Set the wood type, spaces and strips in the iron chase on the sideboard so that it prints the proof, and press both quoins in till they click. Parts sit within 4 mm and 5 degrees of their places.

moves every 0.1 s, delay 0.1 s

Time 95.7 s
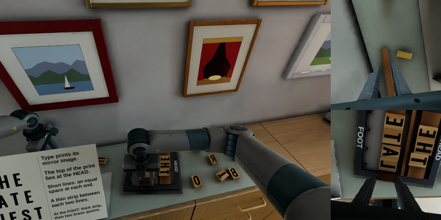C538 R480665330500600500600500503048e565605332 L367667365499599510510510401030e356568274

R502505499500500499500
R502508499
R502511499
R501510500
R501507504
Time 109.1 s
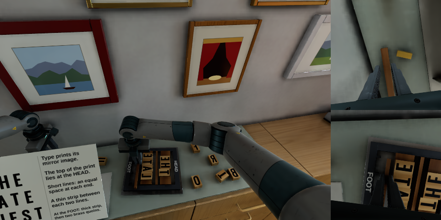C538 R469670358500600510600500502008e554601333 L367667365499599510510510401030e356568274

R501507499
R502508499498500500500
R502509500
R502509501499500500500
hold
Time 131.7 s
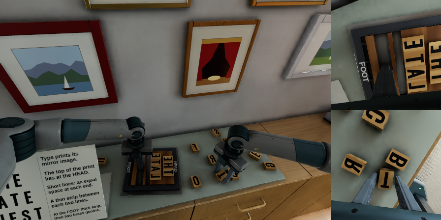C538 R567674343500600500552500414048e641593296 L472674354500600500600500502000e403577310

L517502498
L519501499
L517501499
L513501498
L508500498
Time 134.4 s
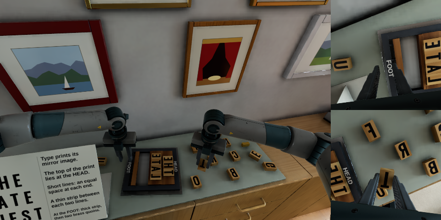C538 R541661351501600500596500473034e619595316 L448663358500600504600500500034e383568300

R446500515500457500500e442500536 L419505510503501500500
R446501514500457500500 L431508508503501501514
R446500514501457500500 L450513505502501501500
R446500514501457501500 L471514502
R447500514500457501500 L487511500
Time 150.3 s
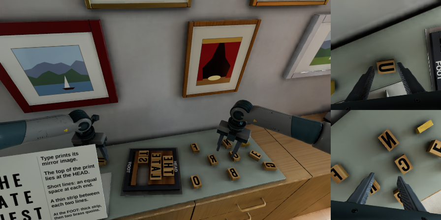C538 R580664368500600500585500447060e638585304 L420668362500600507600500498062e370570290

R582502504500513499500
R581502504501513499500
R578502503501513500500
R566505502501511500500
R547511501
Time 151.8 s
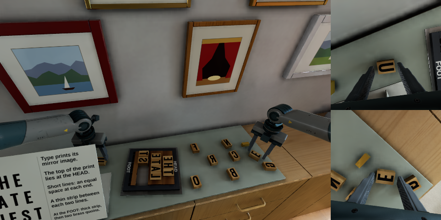C538 R620671371500600500571500429060e650579290 L419668363500600507600500498062e370570290

R499506498501500500500
hold
hold
hold
hold
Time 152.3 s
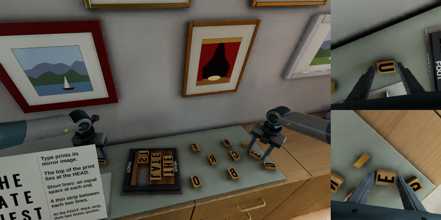C538 R619672371500600500571500429060e650579289 L419668363500600507600500498062e370570290

R500500499500500500480
hold
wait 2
R499498498
R499492498
R498482498
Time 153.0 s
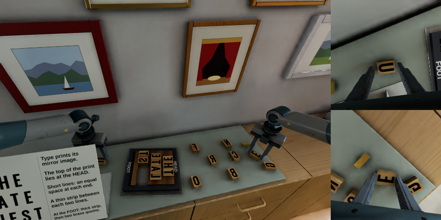C538 R620672371500600500571500429048e650579290 L419668363500600507600500498062e370570290

R489468497500498499500
R475459495500496500500
R454466492500493500500
R437478490500490500500
R425492488500488500500e471516538
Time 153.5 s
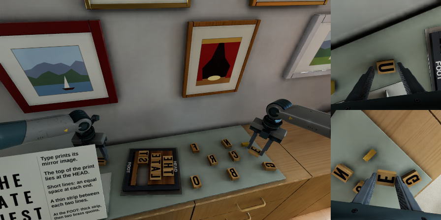C538 R611661370500600500574500432048e650576291 L419668363500600507600500498062e370570290

R419497489500487500500
R418500488500487500500
R417500488500487500500
R417501486499487500500
R417500487500486500500
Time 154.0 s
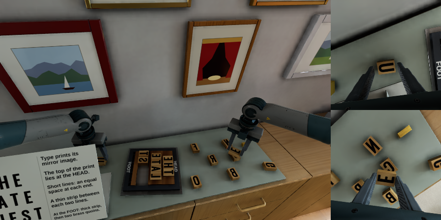C538 R585659367501600500583500444048e643580299 L420668362500600507600500498062e370570290

R416500487500486501500
R417501487500486501500
R417501487500487501500
R417501487500487500500e433519544
R417500487500487500500e429517543
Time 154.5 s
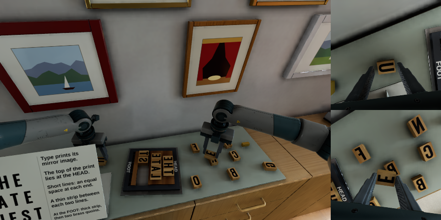C538 R553660362500600500592500460048e627588313 L420668362500600507600500498062e370570290

R416500487500487500500e426516540
R417501487500487500500e423515537
R417500488500487501500e421513533
R417501487500487501500e419511529
R417501487500487501500
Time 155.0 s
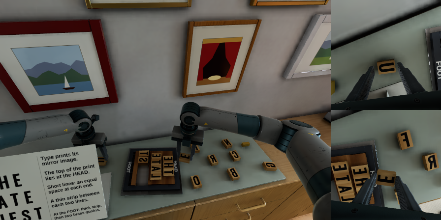C538 R522660358501600500597499476048e603593327 L420668362500600507600500498062e370570290

R417501487501487501500
R418501487501486500500
R420501487501487500500
R425502487500488500500
R443507490500491501500
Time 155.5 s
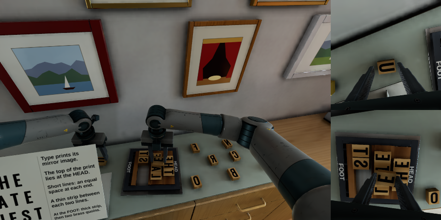C538 R488660354501600500600499496048e569596335 L420668362500600507600500498062e371570290

R462511493500494501500
R482511496
R493508497
hold
hold
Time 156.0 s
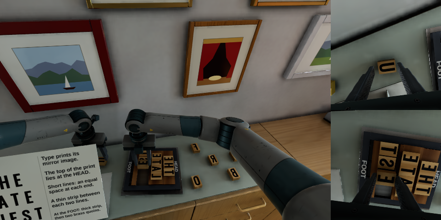C538 R475663352500600500600500502048e560598335 L420668362500600507600500498062e371570290

hold
hold
R501504498501499500500 L502504498
R502508498 L503508497
R502512498 L503512497500500500500
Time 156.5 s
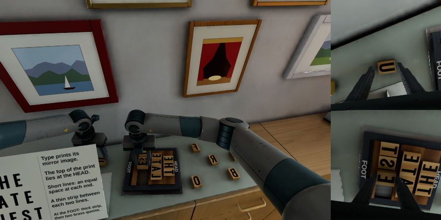C538 R475664352500600500600500503048e560598335 L420668362500600507600500498062e371570290

R502513499 L502513498
R500512499
R498511498 L501506498
R498511498
R499511498
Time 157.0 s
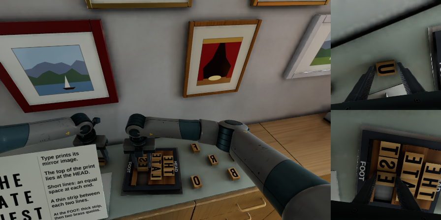C538 R475669352500600500600500503048e560600334 L420672362500600507600500498062e372572290

R500509498
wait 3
L501500499
hold
L503500500
hold
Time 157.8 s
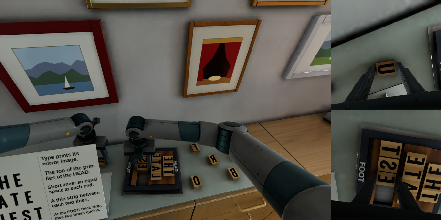C538 R474671352500600500600500503048e560601334 L420672362500600507600500498062e372572290

hold
hold
hold
R501501498500500499510 L501500498500500500479
R501501498500500499503
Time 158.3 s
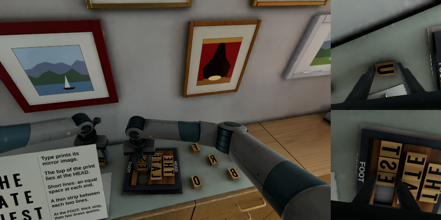C538 R474671352500600500600500503048e559601333 L421672362500600507600500498057e372572291

L501500498
hold
R500499499 L501499498
R500492499 L501492498
R503483499 L502484498
R518474499 L509470497e511488512
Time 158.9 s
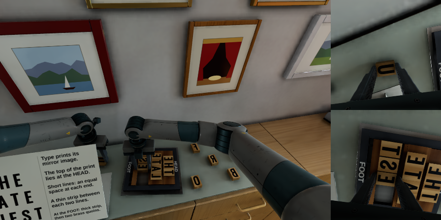C538 R474671352501600500600499503051e559601333 L421671362500600507600500498049e372572290

R537471499500501500500 L518461494
R559478499 L533464491
R575487500500502501503 L545476488498500501500
R584496500 L554488486
R588500500499502500500 L556496485
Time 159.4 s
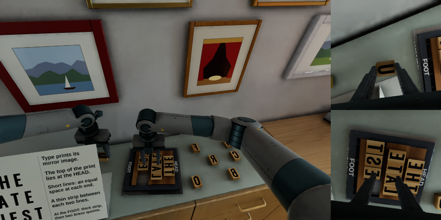C538 R488662353500600501600500502054e573597335 L428660361500600507600500498049e373565293

R588502500 L556499484
R587502500 L555501482499499500500
R587502500500502499500 L554501480
R588502499 L555501478500499500500e537508523
R588502499 L554502476501499500500
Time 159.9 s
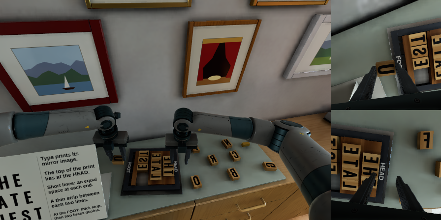C538 R521662353500600501600500500054e604594326 L449659355500600505600500499049e382566300

R588502500499501500503e559482467 L554502475501498500500
R587502500499501500500e554480466 L552503474
R587502500500502500500 L549504474501498499500
R587502500500502499500 L538509479
R587502500 L526514485
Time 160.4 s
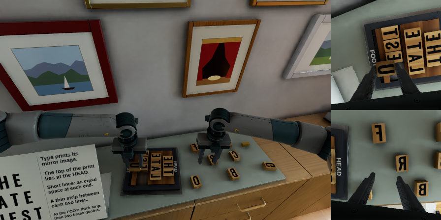C538 R554663354500600500600500498057e630587310 L468659346499600506600501501049e394567307

R587502500500502499500 L513513491
R587502500500502500503
R587501500
R587502500
R587502500500501499500
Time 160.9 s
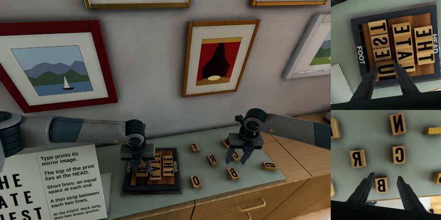C538 R590664354499600500600501496060e651575289 L475663343500600507600500501049e398571309

R587502500501502499500
R585502500
R580502500
R561508499
R541512499
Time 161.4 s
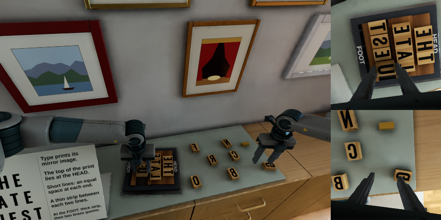C538 R620664355500600500600500494060e657569278 L475663343500600507600500501049e398571309

R521512499
R509508499
hold
hold
hold
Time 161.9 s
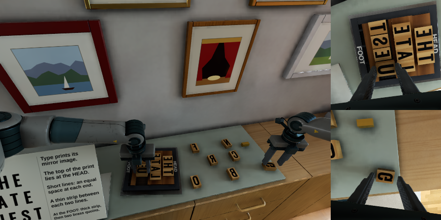C538 R630668355500600500600500494060e658568276 L475663343500600507600500501049e398571309

R499505498 L499504497500499501500
R499509498499501500500 L498508497
R498512498 L498513497
R499513498 L498514498
R499509498 L497513498501500500500
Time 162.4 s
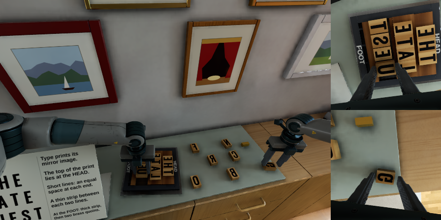C538 R630670355500600499600500493060e658569276 L474666343499600507600500502049e398572309

L496512498
L496512498
L497512498
L498509498
hold
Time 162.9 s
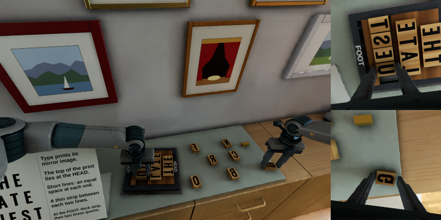C538 R630672355500600499600500493060e657570277 L474670343500600507600500502049e398576308

hold
hold
R499500499501500499480 L499502498500500500510
L499502498500500501503
hold
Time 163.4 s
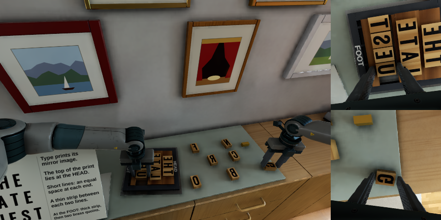C538 R630672355500600500600500493049e657570277 L473671343500600507600500502056e397576308

L500500498
R500496498 L500496498500500500500
R500488498 L500487498
R494475498500497500500 L491479502500501500500
R485462496500491500500 L476473510499502500500
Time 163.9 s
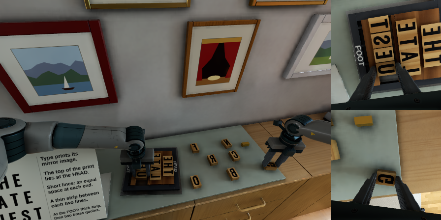C538 R630670355501600500600499493048e658569276 L473669343499600507600501502052e398575308

R471461493500483500500e493498517 L456477519498504501494
R456471491500474500500e490504522 L440486527497505501500
R444485491500467500500e485513530 L428496529497506501491
R437495490499463500500 L421502528497507501500
R435500490499461500500 L417504522498507501494
